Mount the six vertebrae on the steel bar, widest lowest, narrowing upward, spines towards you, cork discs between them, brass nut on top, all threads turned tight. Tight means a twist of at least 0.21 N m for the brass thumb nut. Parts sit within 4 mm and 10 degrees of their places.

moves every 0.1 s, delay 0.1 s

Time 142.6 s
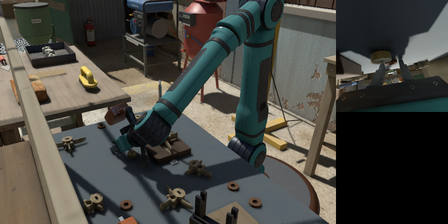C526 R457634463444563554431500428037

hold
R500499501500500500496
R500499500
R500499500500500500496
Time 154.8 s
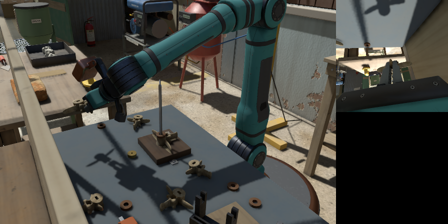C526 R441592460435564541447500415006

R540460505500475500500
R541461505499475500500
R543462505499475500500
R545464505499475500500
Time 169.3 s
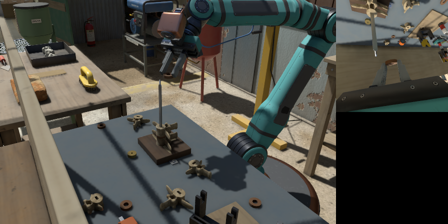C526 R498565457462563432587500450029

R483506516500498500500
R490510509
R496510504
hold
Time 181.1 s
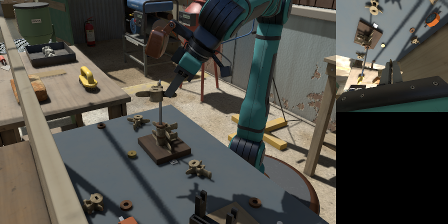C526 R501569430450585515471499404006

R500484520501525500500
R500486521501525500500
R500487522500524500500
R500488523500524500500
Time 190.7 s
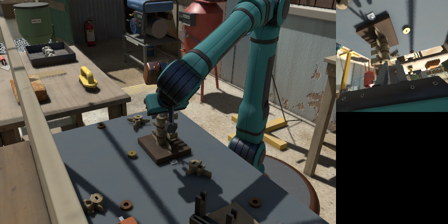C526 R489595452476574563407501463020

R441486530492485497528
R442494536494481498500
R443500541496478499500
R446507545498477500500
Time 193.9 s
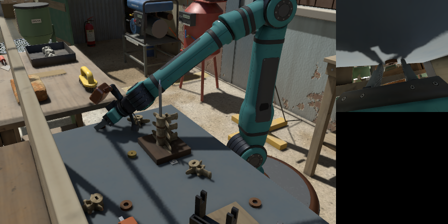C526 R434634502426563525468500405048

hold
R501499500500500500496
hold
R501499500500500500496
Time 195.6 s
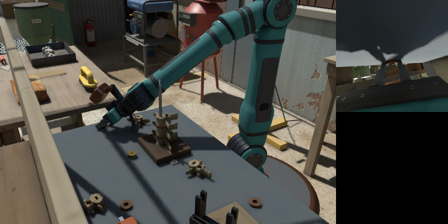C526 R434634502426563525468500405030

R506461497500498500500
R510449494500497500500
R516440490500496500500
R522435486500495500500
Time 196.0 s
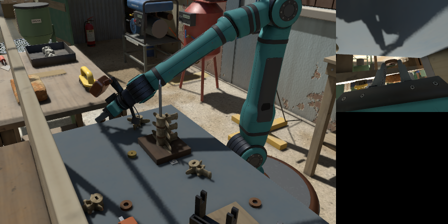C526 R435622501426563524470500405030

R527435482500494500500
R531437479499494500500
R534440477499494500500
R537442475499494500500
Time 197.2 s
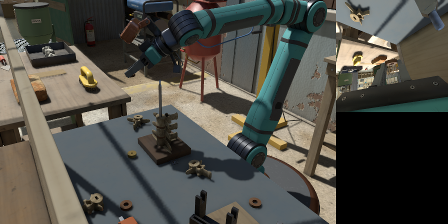C526 R473570476422563508489500401030

R545484469500496499500
R540492473500496499500
R533500478
R526506482499498500500
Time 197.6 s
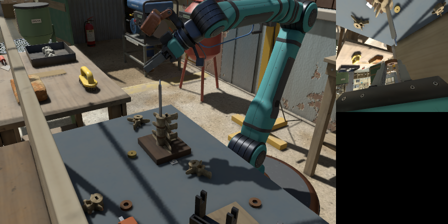C526 R487565466422563505494500400030

R516511488
R509513493500499500500
R504509498
hold
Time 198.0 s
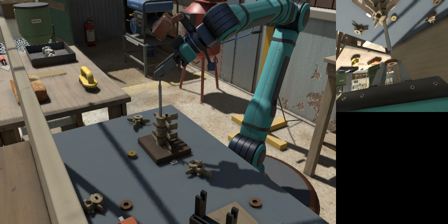C526 R493568463422563503496500400030

hold
R500500500
hold
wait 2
R501506500
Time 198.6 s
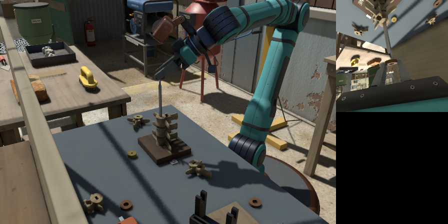C526 R493569463422563503496500400031

R502513499
R502522499
R501527499500500501500
R501531500500500506500
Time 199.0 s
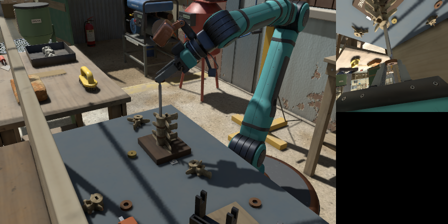C526 R493573462422563503496500400031

R501534500500500510500
R502538500501500515500
R502542500501500518500
R502542500501500517500
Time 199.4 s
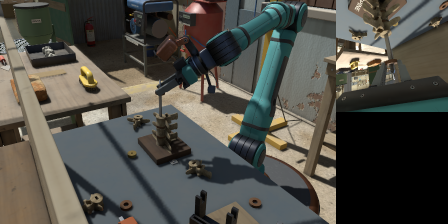C526 R493585463415553504495500400031

R502539499501499514500
R501532499
R501526499500500504500
R500518500
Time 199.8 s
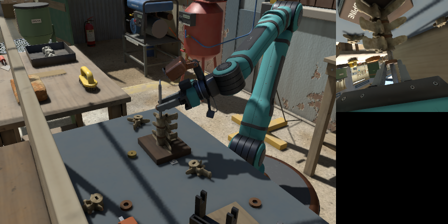C526 R493597462408540504496500400029

R501511500500500501496
hold
R501501500500500500513
hold
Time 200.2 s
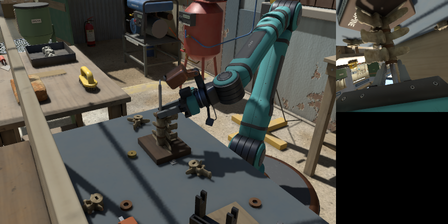C526 R493601462408539504496500400033

hold
hold
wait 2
R508494500
R516488501
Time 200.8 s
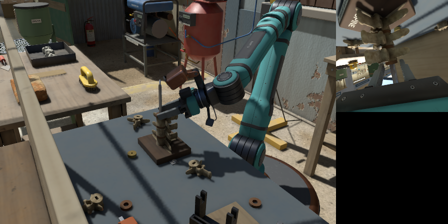C526 R493601462408539504496500400042

R525483505500499498500
R529483513500499496500
R528486526500498493500
R524491539500498492500
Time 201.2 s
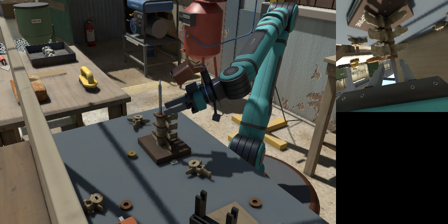C526 R501597465409541503496500400042

R515496544500498491500
R505501544499499491500
R497504539500499492496
R490506534500499492500
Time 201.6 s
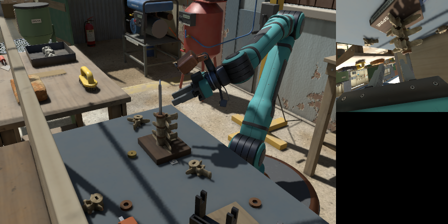C526 R505596479414550501498500400042

R486507530500498493496
R483508528500499493500
R480509526500499493496
R477512525500499493500
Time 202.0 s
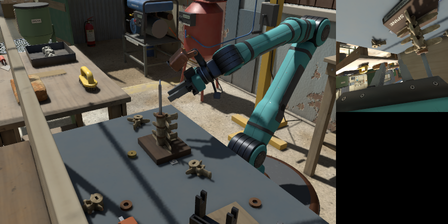C526 R500598489418558500500500400031

R474514524500498493496
R472517525500498493500
R468523527500498492500
R466529528500499491500
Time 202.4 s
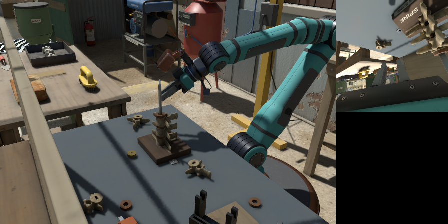C526 R492603497424565498503500400027

R470532527500499491500
R477531523501499493500
R486525517501499495500
R492519512501499497500
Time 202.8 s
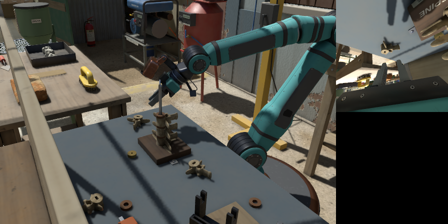C526 R482613504430571497504500400027

R496511507500500498500
hold
hold
hold
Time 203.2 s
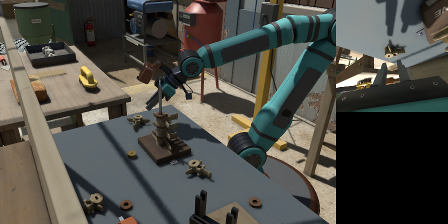C526 R481617507432573497504500400027

R501500500
R501509500
R501519500
R500528500500499500500
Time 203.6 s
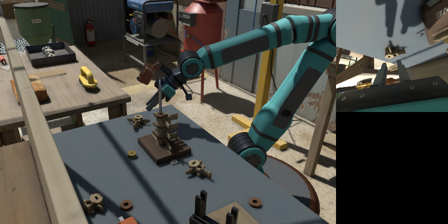C526 R481620507432573497504500400027

R500532500
R500530500
R501525500
R501518500
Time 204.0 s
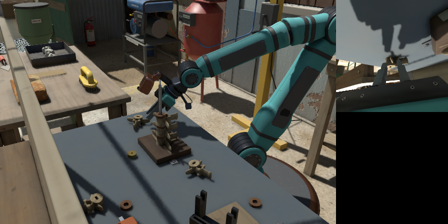C526 R481630507432573496505500400027

R501511500
R500506500
hold
hold
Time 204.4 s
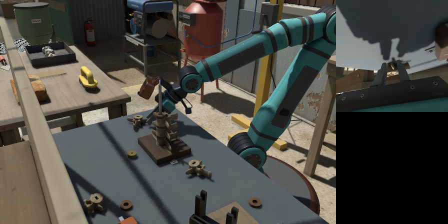C526 R481633507432573496505500400027

hold
R501499501500500500473
hold
hold
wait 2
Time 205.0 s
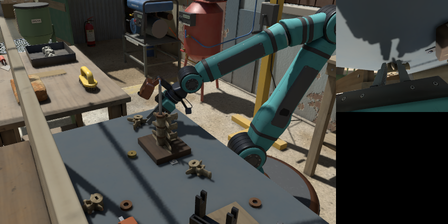C526 R481633507432573496505500400027

hold
hold
hold
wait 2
R500492500500499500500
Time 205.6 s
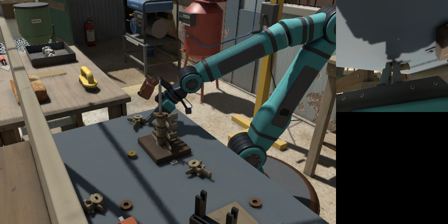C526 R481633507432573496505500400006

R500483500500497500500
R500474500500492500500
R501470500500487500500
R501466500500482500500
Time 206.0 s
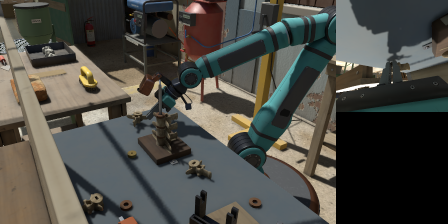C526 R481626507433573492512500401006

R501463499500478500500
R500462498500476500500
R500462498500475500500
R500463498500475500500
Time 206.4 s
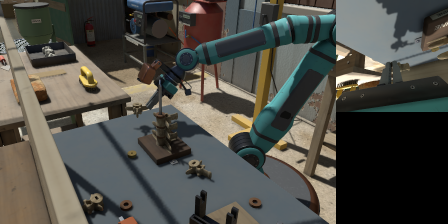C526 R481615506437574476536500407006

R500464498500475500500
R500465497500475501500
R501466497499475500500
R501467497499475500500
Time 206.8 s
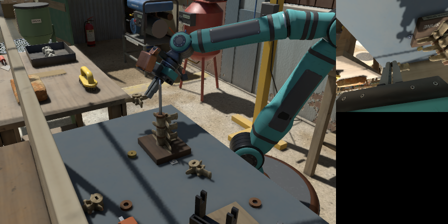C526 R481603505446574459561501421006

R501468496500475500500
R502468496500475500500
R502469495500475500500
R502469494500475499500
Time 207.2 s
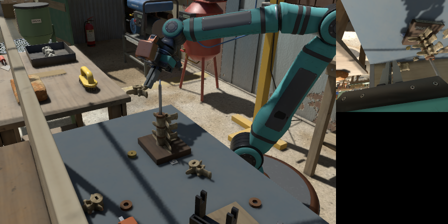C526 R482593504460574446581501441006

R502470493500476499500
R502470493500476499500
R503470492500476499500
R504471491500475500500
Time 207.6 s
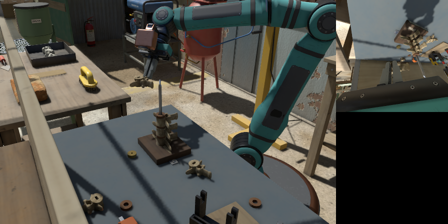C526 R482583501476574437594500465006

R504471489500475500500
R504471488500475500500
R504472486500475499500
R505473484500475499500
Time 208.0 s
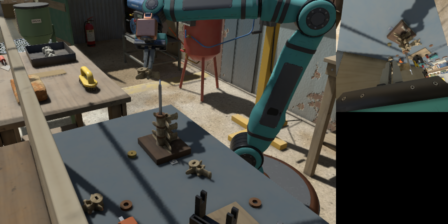C526 R483574498494575434600501492006

R506474482500475500500
R506475479500476500500
R507477477500476500500
R507480475500476499500
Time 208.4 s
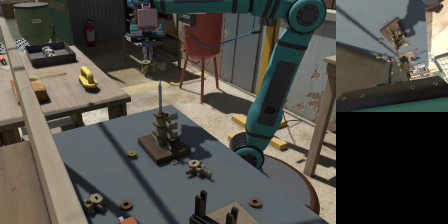C526 R485566491513575435598500520006

R508482474499477500500
R508487473499478500500
R509490473499480500500
R508495474500482500500
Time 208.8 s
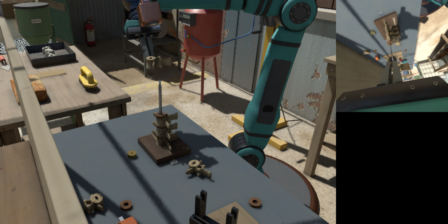C526 R487562483529575440590500544006

R507498475500484500500
R507501478500485500500
R506504480500487500500
R505507483500489500500
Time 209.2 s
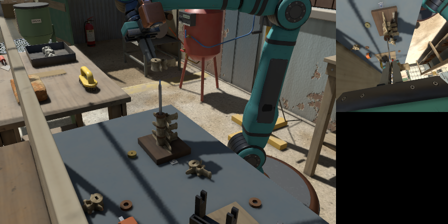C526 R489562475539575447581500559006

R505509486500490500500
R504510491
R503510495
R501507499
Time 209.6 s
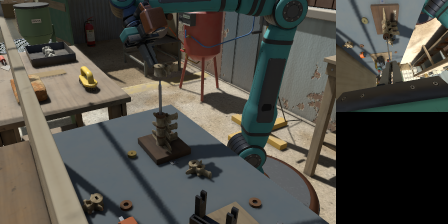C526 R490566471543575450575500566006

R501504500
hold
hold
hold
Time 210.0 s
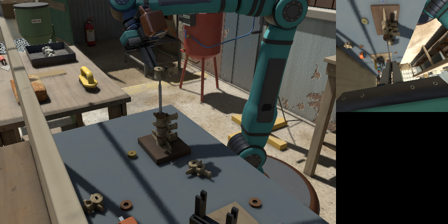C526 R490567471543575450575500566006

R501500500499498500500
R501502501
R501505501499498500500
R502507501
R502507500500499500500
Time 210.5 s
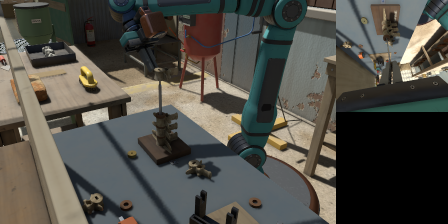C526 R490568471544575450574501567006

R501506500
R501504500
hold
hold
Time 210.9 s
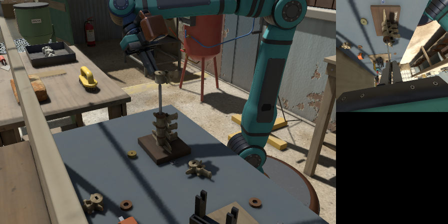C526 R490570471545575451574501568006

hold
R501504501
R501509501
R501513501
R501515500
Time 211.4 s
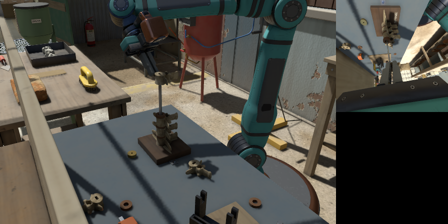C526 R490572471545575451574501568006

R501518500
R501523500
R501532500
R500540500
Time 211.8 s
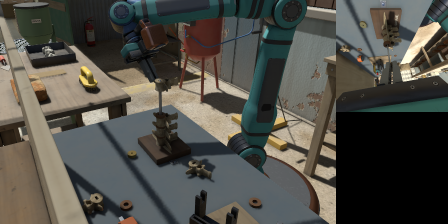C526 R490579471545575451574501568006

R501543500
R501539500
R501531501
R501523501
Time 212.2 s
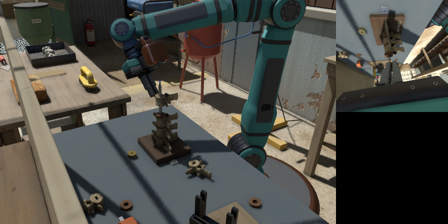C526 R490592471545575451574501568006

R501515501
R501509500
hold
R501501500500500500514
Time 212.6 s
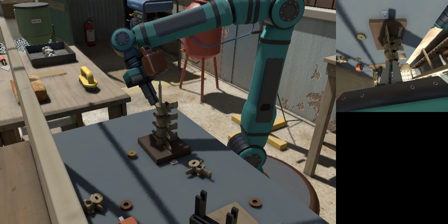C526 R490598471545575451574501568006

hold
hold
hold
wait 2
R495493506
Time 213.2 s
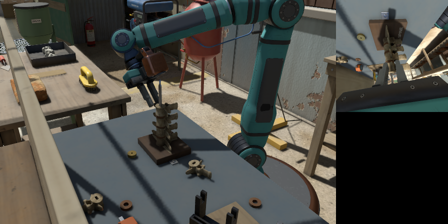C526 R490598471545575451574500568020

R490486511
R485476511500503500500
R482468506499507500500
R479457495499512499500
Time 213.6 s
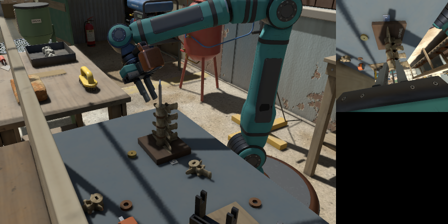C526 R486592474543575449575501566020

R476449486499516499500
R475445476498518499500
R475445469498519499500
R476451464497520499500
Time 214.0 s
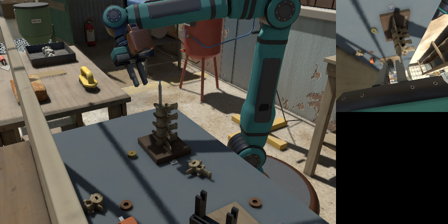C526 R478575468534573441586500551020

R478458460497520499500
R480467456497519499500
R483475453497519499528
R485486451497518500500
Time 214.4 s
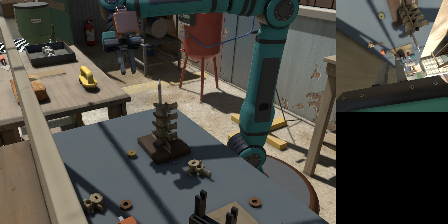C526 R471564454522572434595500531023

R488495450497518500500
R491505449497518500500
R494514448497519500500
R496524448497521500500
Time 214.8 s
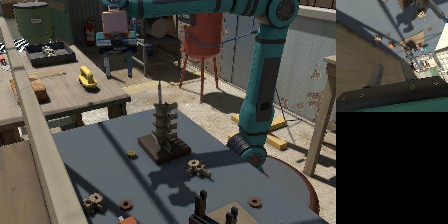C526 R467564438508570429599500511048

R499532448497522501500
R501541449497523501500
R503547450497524501500
R505552453497524501500
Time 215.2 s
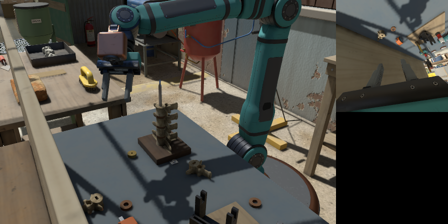C526 R467576421490568427599500486048

R506554456497524502500
R508557460497523502500
R509558463497522502500
R509559465497521502500
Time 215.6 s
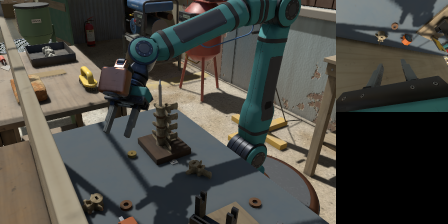C526 R469594407471566430592500461048

R509559468498519502500
R508554472498517501500
R508546477498513501500
R506533483498510501500
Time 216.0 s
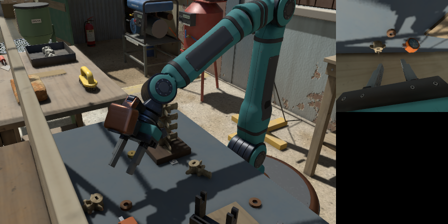C526 R471612398457564436583500444048

R504523489499506501500
R502512494
hold
hold
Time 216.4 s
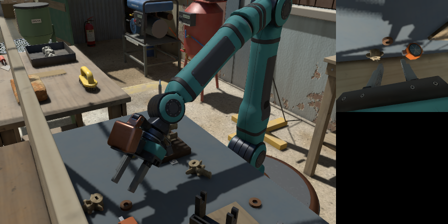C526 R472618395453563438579500439048

hold
R501509501500501500500
R501519501
R501529501
R500531501
